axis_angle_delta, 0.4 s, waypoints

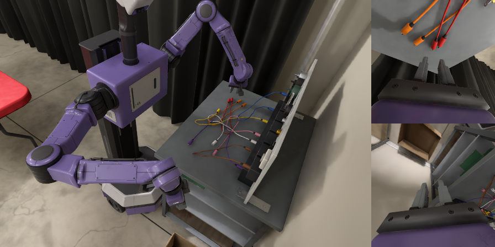R 543 -296 932, 20 21 -96, -72 70 0, 27. L 390 474 877, -18 38 -91, -90 -43 0, 27. Base. Camera 700 -607 1674, -34 61 -72, 82 56 8

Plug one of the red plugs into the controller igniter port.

right position: 0.0 0.0 0.0
left position: -0.1 0.6 -1.1; rotation: 0.02 0.05 -1.00 1.6
base: 0.0 0.0 0.0
